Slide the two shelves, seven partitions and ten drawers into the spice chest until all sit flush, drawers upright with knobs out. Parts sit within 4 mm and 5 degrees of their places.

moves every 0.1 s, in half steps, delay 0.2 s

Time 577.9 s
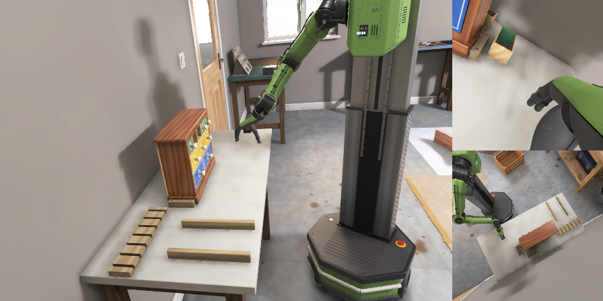C525 R506649600499600502411498545096t515488623i523606624m507606625r490540566e569566641

hold
hold
hold
hold
R482498497497498503500t500506501i500496501m500497500
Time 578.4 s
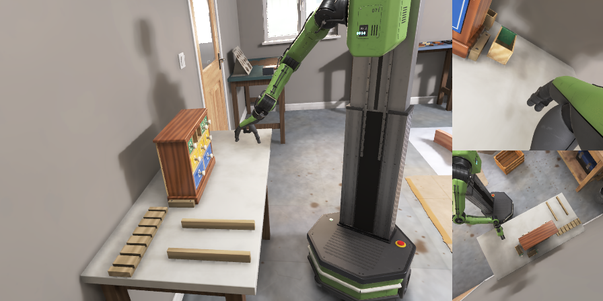C525 R506649600499600502411498545096t515488623i523606624m507606625r490540566e569566641

R462496494493494508500t500517501i500485501m500488500
R445494493490492510500t500517501i500484501m500487500
R437490492490492510500t500514500i500487500m500488500
R434486491490490513500t500514500i500488500m500488500
R433484493490490513500t500515500i500487500m500488500
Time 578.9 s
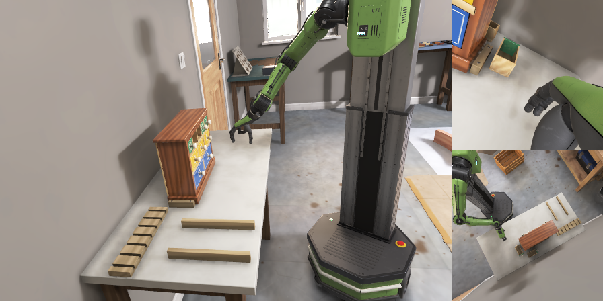C525 R497648599494600497409496541074t515504624i523591625m506595625r490540566e566565640

R434480494490490513500t500515500i500488500m500488500
R435476496490490513500t500511500i500488500m500488500
R435474496490490513500t500509500i500488500m500488500
R436472497489490512500t500508500i500489500m500488500
R438470496489490512500t500501500i500495500m500489500
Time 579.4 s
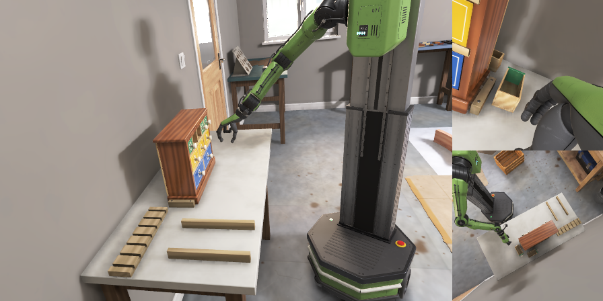C525 R481644597485598488406489534040t515522624i523575625m506579625r490540566e559562638

R441468496492490512500t500502500i500497500m500495500
R445468498492490512500t500499500m499500500
R449474497493492511500t501508498i500495499m500498499r500500499
R461496496495494507500t500502500i500499500m500498500r501500500
R471518493497498505500t501506499i500497499m500496499
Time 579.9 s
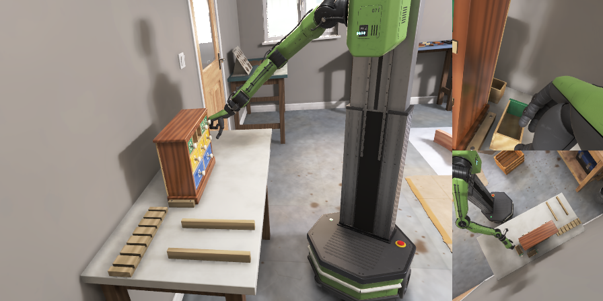C525 R463636596475594476405481525023t515527624i523564625m506566625r490540566e553559637

R482526491t501512497i499494498m500493498r500500497
R491522489500500500500t500501500i500499500m500499500r499500500
R497512493t499495501i500504501m500502501
Rr500500502
hold
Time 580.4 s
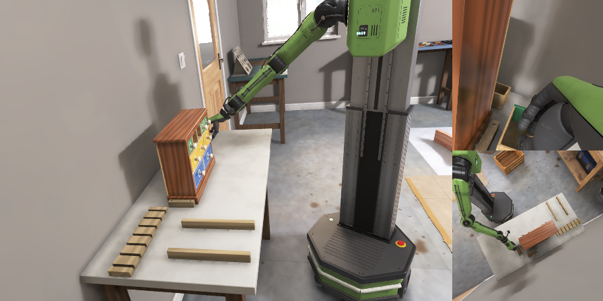C525 R458640594473593474405479524009t516536622i523559624m506561624r490540565e552565630

hold
R497514503
R494530502
R494540502
R493540501
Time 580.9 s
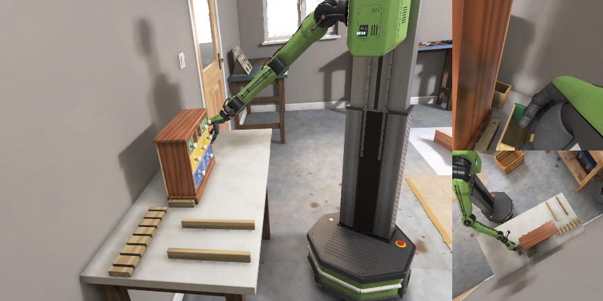C525 R458643595473593474405479524020t515529624i523564625m506564625r490540566e552566629

R496538495500498500500
R497534490
R498530491
R497522493
R499512496
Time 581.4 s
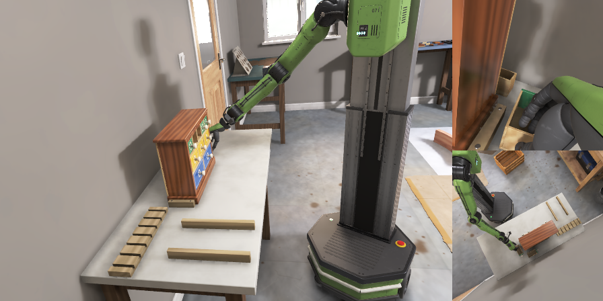C525 R456653593474593473405480523020t515529624i523564625m506564625r490540566e552573618

R500504500500502500500
hold
hold
Rt500502500i500497500m500497500
Rt500504500i500496500m500495500
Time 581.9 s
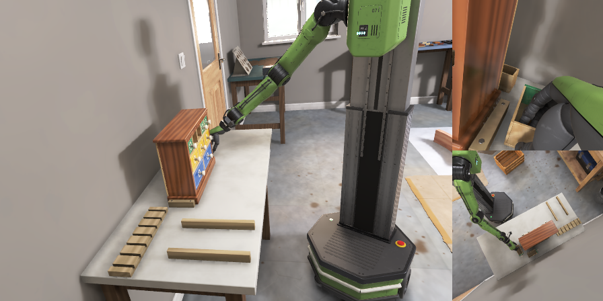C525 R456655593474593473405480523020t515529624i523564625m506564625r490540566e551575614

Ri500495500
Rt500503500i500495500m500495500
Rt500503500i500495500m500495500
Ri500495500m500495500
Rt500503501i500495500m500495500
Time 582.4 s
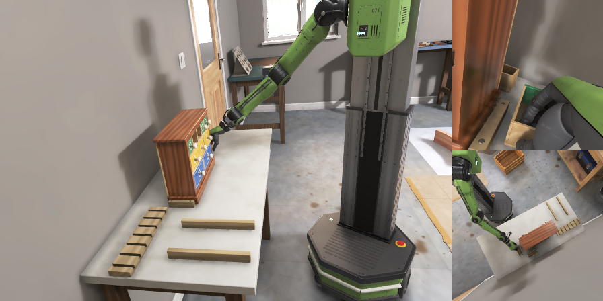C525 R456655593474593473405480523010t515533624i523558625m506558625r490540566e551575614

Rt500503501i500495500m500495500
Rt500504500i500496500
Ri500498499m500498499
Rt501513495i499494497m499495496r500500498
Rt502521491i498491495m499491494r500500497
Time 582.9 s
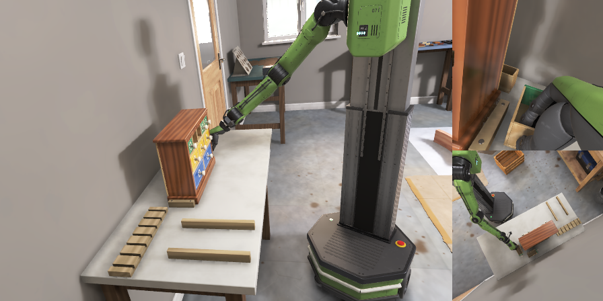C525 R456655593474593473405480523002t515536625i524553626m506553626r490540566e551575614

Rt503524489i497489495m499489493
Rt503523490r500500497
Rt503522491r500500497
Ri497488495m499489494
Rr500500497
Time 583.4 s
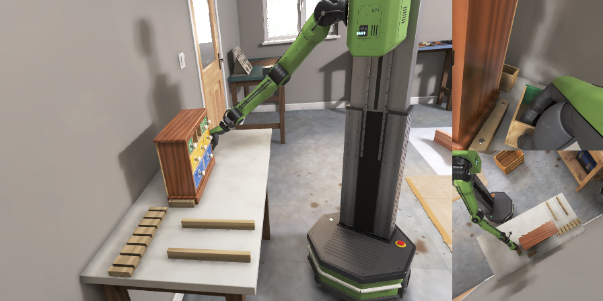C525 R456655593474593473405480523000t515539624i524552625m506552625r490540562e551575614

Rt504522491
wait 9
R500494500
R500482500e500484500
R500466500e499466498
R500454500e500456500
